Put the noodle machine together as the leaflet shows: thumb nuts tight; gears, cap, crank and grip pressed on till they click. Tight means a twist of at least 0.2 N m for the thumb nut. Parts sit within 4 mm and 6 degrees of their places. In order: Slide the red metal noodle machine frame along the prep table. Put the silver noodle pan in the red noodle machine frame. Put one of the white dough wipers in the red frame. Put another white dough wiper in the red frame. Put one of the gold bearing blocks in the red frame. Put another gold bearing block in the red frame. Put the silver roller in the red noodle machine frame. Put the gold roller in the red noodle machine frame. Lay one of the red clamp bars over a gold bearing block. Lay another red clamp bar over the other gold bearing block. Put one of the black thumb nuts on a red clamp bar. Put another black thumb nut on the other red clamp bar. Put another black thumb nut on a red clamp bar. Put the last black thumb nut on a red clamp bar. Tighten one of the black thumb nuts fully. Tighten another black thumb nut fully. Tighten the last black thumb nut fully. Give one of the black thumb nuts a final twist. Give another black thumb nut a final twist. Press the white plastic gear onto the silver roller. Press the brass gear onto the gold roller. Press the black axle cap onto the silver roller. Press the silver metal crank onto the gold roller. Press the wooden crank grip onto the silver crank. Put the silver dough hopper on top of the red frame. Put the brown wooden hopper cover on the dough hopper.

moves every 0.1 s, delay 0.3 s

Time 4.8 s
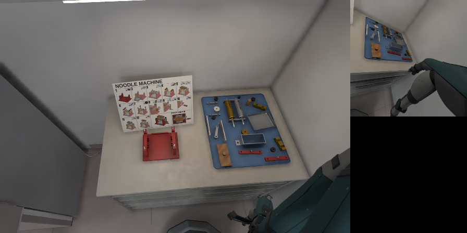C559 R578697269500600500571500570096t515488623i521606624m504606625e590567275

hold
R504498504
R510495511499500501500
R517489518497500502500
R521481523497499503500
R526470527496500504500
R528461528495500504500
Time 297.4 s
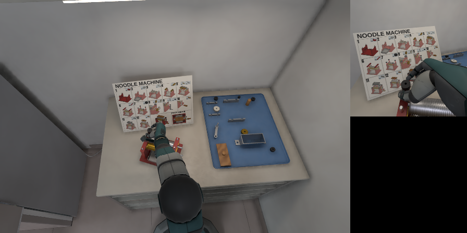C559 R475717366439571535550501587021t515521624i516572625m506543573e507614267

hold
hold
hold
hold
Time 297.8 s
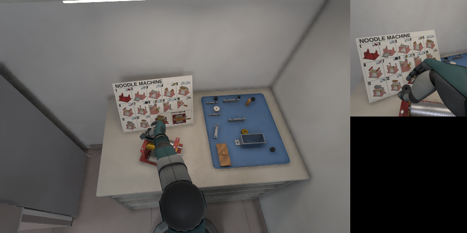C559 R475713366439571535550501587021t515521624i516572625m506543574e508612264

R506494499500501499500
R514488500500502499500
R523485508500504499500
R530487520500506499500
R538492532499508499500
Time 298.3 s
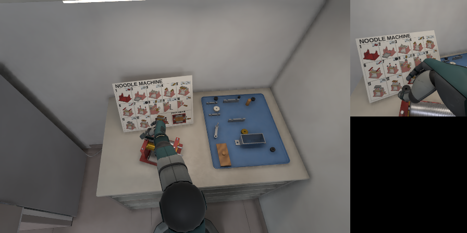C559 R477711366440572535551500586021t515521624i516572625m506543574e509611262

R545495539499509499500
R551497543500510499500
R556499544500510499500
R559502544500510499500
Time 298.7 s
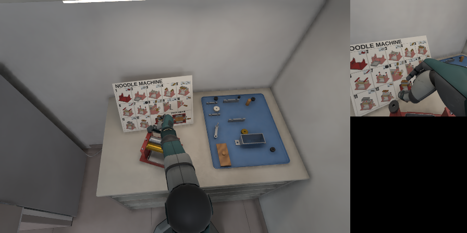C559 R489707375444573540558500581021t515521624i516572625m506543574e512613265

R560505542500510499500
R562507540500510499500
R563509538500510499500
R564511536501509499500
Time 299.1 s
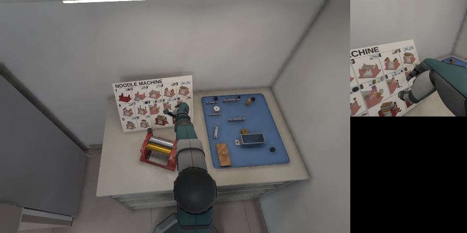C559 R511707394451574546569500573021t515521624i516572625m506543574e518619277

R564514534501509499500
R564517533500509499500
R564519531500508499500
R563523530500508499500
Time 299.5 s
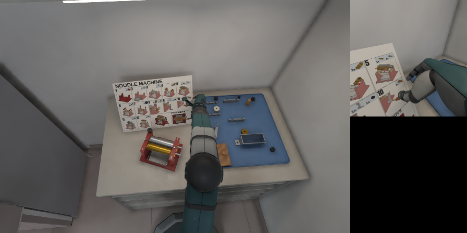C559 R539712411459574553578500562021t515521624i516572625m506543574e526630289

R560527528500507499500
R551531525501506499500
R541533523501504499500
R529532519501503500500
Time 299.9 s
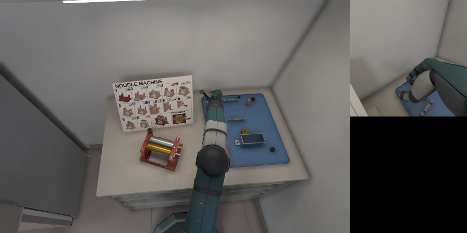C559 R564721424465575555584500554021t515521624i516572625m506543574e537647301

R519530516
R510525512
R504520508
R501511504
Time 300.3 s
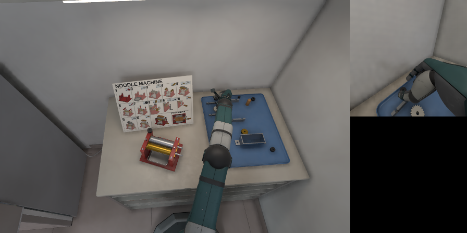C559 R576734433467575557587500550021t515521624i516572625m506543574e543667308

hold
hold
hold
R499510504
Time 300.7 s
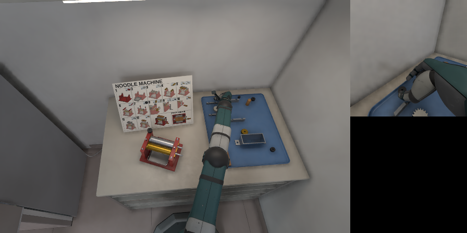C559 R577739435467575558587500550021t515521624i516572625m506543574e543674309

R497519507499499500500
R496523507
R497517505
R498510502501500500500
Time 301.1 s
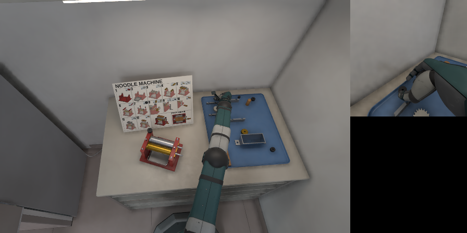C559 R576744437467576557586500550021t515521624i516572625m506543574e543679310

hold
hold
hold
Rt500505500i500496500
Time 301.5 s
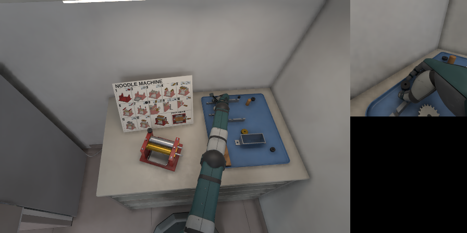C559 R576748438467575557586500551021t515521624i516572625m506543574e543685311

hold
Rt500505500i500496500
Rt500504500i500496500
Rt500504500i500496500
Rt500504500i500496500
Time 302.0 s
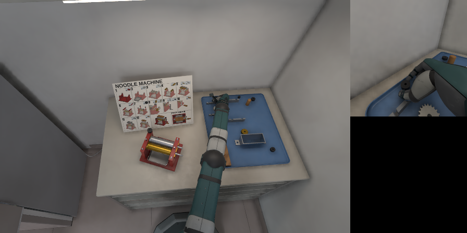C559 R576748438467575557586500551015t515525624i516569625m506543574e543685311

Rt500503499i500498499
Rt500508498i500492498m500500498
Rt501514496i502486496m500500497
Rt501515496i502485496m500500497
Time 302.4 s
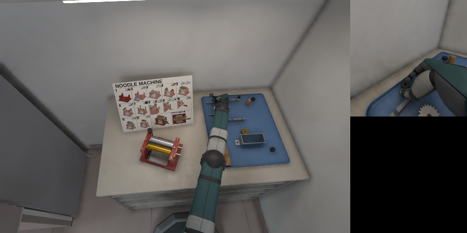C559 R576748438467575557586500551012t516528625i516566626m506543574e543685311

Rt501516496i502485496m500500497
Rm500500497
Rt501516495m500500497
Rt501515495m500500497
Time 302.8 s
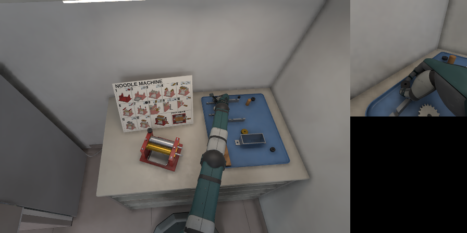C559 R576748438467575557586500551010t516529624i516564625m506543571e543685311

hold
Rm500500497
hold
R500498500m500500497
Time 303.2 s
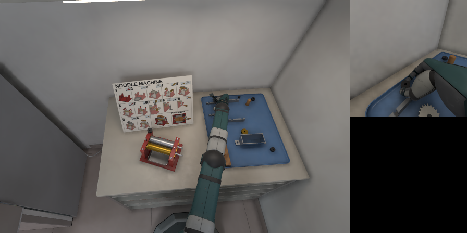C559 R576748438467575557586500551009t516530624i515565625m506543568e543685311

R501491497
R501482493
R493474486t500515496m500501499
R482472479500499500500
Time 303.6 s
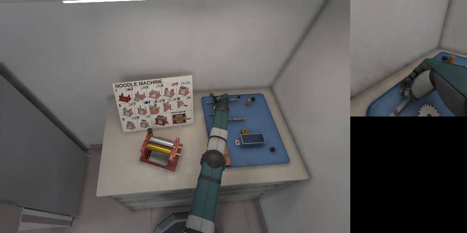C559 R576747438467575557586500551009t516530624i515565625m507543564e543683311

R469471471499497500500
R461471465499496500500
R455471460499495500500
R451472457499494500500
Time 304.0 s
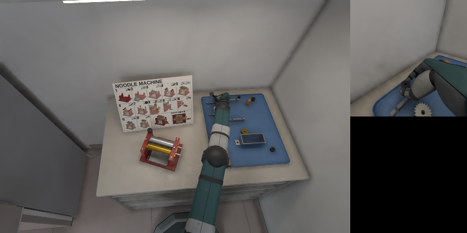C559 R571737431466575557586499551010t515530624i515565625m507544563e540661306

R450474455499494500500
R450475453499494500500
R451477452499494500500
R452478450499494500500
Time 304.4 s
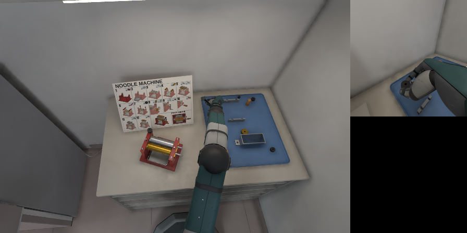C559 R553725414463575555582499557010t515530624i515565625m507544563e532636294

R453480448499493500500
R455481446499493500500
R458483445499493500500
R460485445499493500500
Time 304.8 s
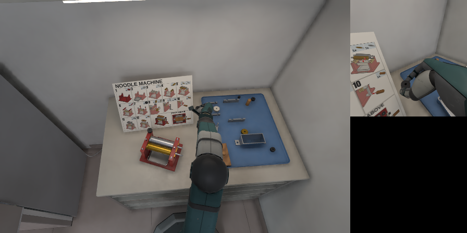C559 R533715390459575551577498564010t515530624i515565625m507544563e524620277

R465490448499494500500
R470494453499494500500
R476501461499495500500
R481507469499496500500
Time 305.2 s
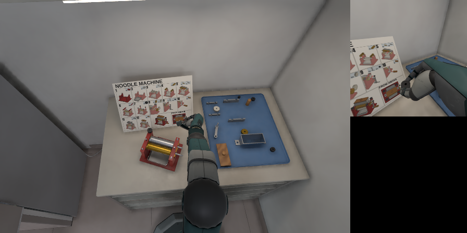C559 R519709370455575548571498570010t515530624i515565625m507544563e518610258

R487513481
R493515492
R497511499
hold
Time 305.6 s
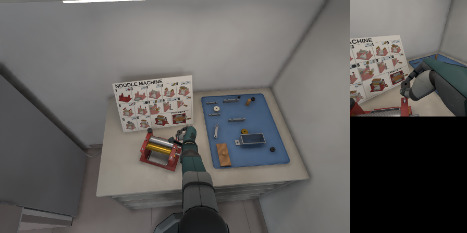C559 R511711354453576545567498574010t515530624i515565625m507544563e516607250

hold
hold
R500500500
hold
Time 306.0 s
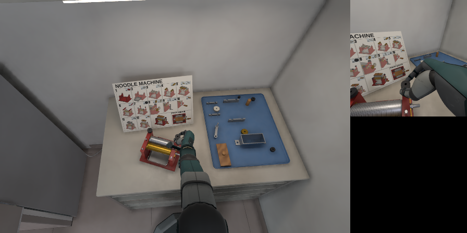C559 R510714353452576544567499574010t515530624i515565625m507544563e516608252

R500502500
R500507500501500500500
R500510500
R500511500
R500508500
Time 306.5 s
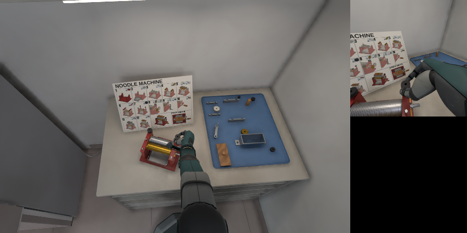C559 R510715353452576545567498574010t515530624i515565625m507544563e516608253

R500504500
hold
hold
Rt500511497i502488497
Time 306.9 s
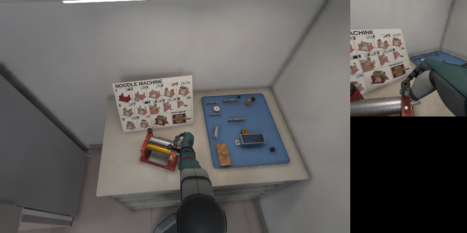C559 R510718353452575545567498574010t515530624i515565625m507544563e517609256

Rt500504499i501496499
R500501500t500499500i500501500
Rt500497500i500503500
Rt500495500i500505500
Rt500492500i500506500m500499505
R500500500t500494500i500504500m500498507
Rt500497500m500499507
R500498500m500500506
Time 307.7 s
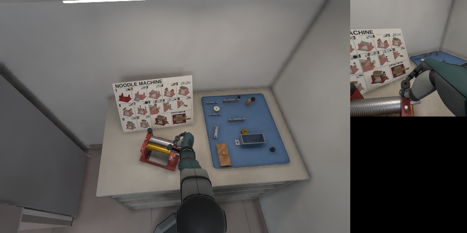C559 R510718353452575545567498574016t515526624i515569626m507544563e517609256

R500490500
R500481500m500501503
R500475500
R500474500
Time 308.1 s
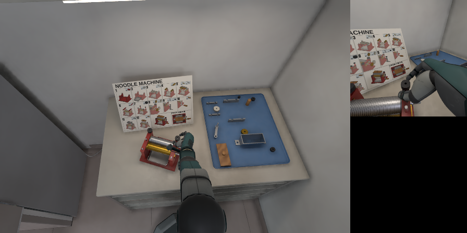C559 R510717353452575545567498574021t515521624i515572626m507543573e516609255

R500482500
Ri500499500
hold
hold
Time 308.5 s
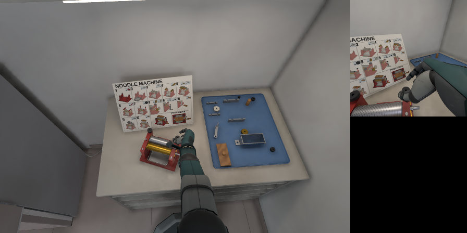C559 R510707353452575545567498574022t515521624i515572626m507544574e516607246

hold
R499500499
B500500504
B500500513
B500500524
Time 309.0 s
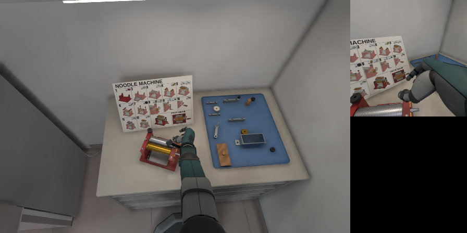C559 R510707353452575545567498574021t515521624i515572626m507544574e516607246

R499500500 B500500534
B500500543
B500500551
B500500559
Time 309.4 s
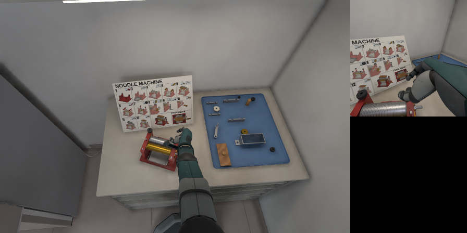C559 R504707352450575543563498577021t515521624i515572626m507544574e515607245

R499500500 B500500566
B500500572
B500500576
B500500580
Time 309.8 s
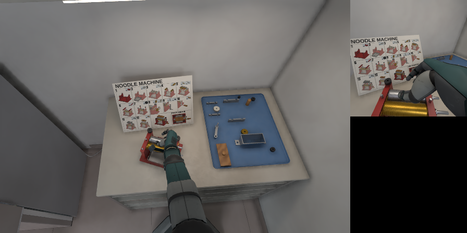C559 R483707348444575535551498586021t515521624i515572626m507544574e510607243

R500500500501500500500 B500500583
B500500585
B500500585
B500500584
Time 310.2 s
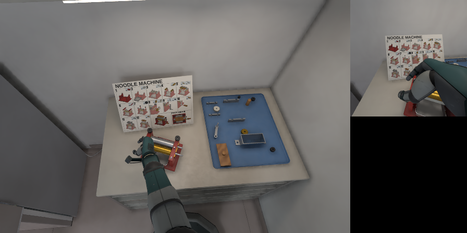C559 R455707335438575521530498595021t515521624i515572626m507544574e505607240

B500500582
B500500578
B500500574
B500500568
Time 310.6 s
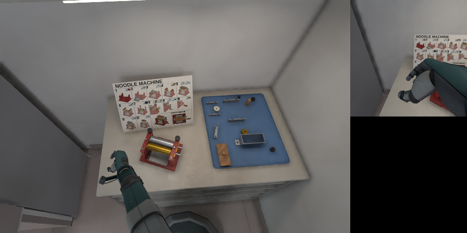C559 R428707315434575506506497600021t515521624i515572626m507544574e500607234

B500500562
B500500554
B500500546
R500500500 B500500537
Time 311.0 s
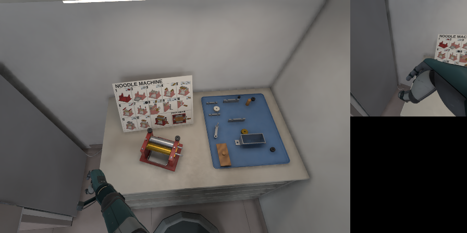C559 R410707293434575492485497599021t515521624i515572626m507544574e497607229

B500500528
B500500518
R501500501
B494500501
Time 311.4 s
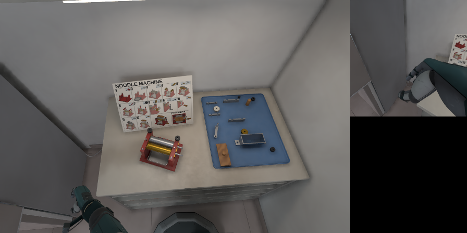C559 R401707277436575483472497596021t515521624i515572626m507544574e496607226

B484500500
R501499500 B471500500
B460500500
B450500501
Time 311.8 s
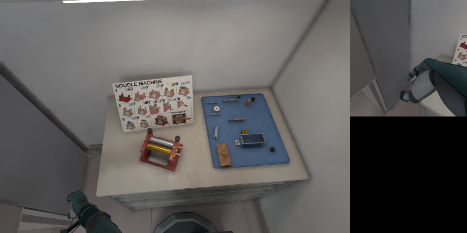C559 R402708275437575483471497596021t515521624i515572626m507544574e499607226

B442500501
B436500501
B433500501
B433500502
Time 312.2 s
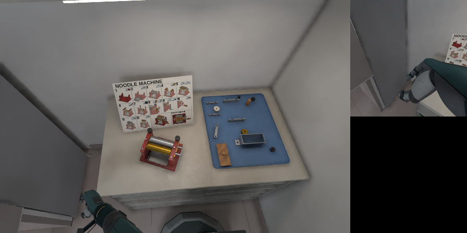C559 R419707276436575482470497595021t515521624i515572626m507544574e518607226

B435500502
B439500501
B447500501
B456500501
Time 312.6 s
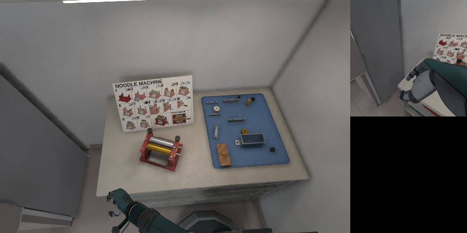C559 R447707276436575482470497595021t515521624i515572626m507544574e546607227

B467500501
B479500500
hold
B499500494
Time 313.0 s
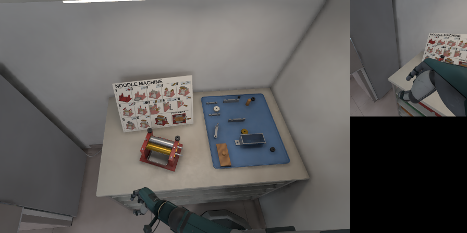C559 R469707277436575482470497595021t515521624i515572626m507544574e565607228

B501500486
B501500475
B500500465
R500500501 B500500455
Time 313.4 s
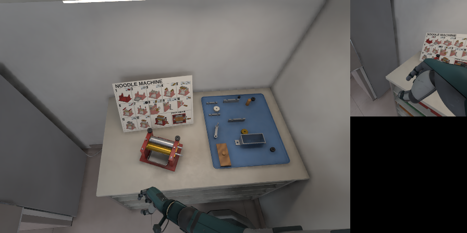C559 R471707278436575483471497596021t515521624i515572626m507544574e567607229

B500500447
B500500440
B500500433
B500500427
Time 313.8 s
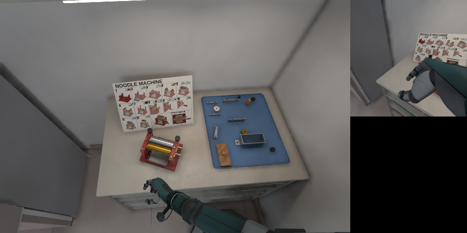C559 R479707291435575490481497598021t515521624i515572626m507544574e568607232

R501500501 B500500423
B500500419
B500500416
R500500500499500500500 B500500415
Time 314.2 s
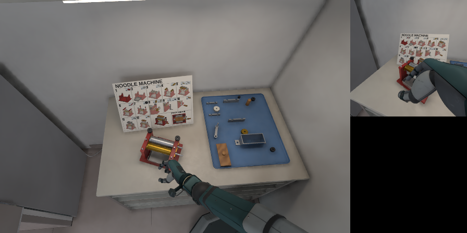C559 R495707313434575503501497600021t515521624i515572626m507544574e571607237

B500500416
R501500500500500500500 B500500417
B500500419
B500500422
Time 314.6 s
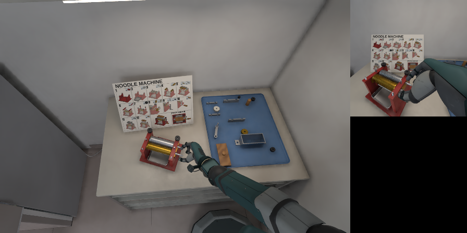C559 R520707334437575518525498597021t515521624i515572626m507544574e576607243

R500500500 B500500428
B500500434
B500500441
R500500500 B500500448
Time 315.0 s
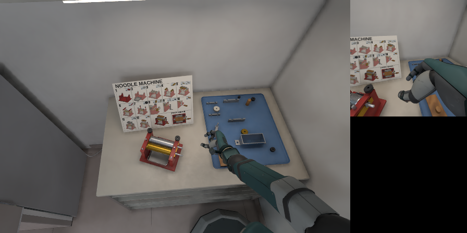C559 R552707350443575534549498587021t515521624i515572626m507544574e581607246

B500500457
B500500467
R499500500 B500500476
B500500486
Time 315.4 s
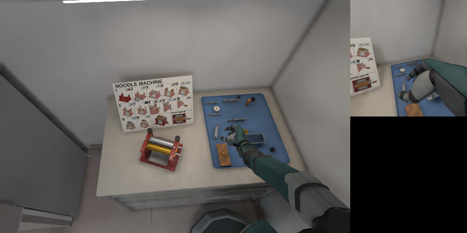C559 R572707355449575542562498579021t515521624i515572626m507544574e586607248

R499500500
hold
hold
hold
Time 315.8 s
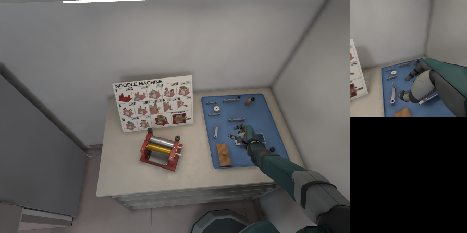C559 R578707356451575544565498576021t515521624i515572626m507544574e587607249

R504498509500501500500t500498500i500502500 B500500500
R509497519500502501500
R515498529500504501500
R520499537501505501500
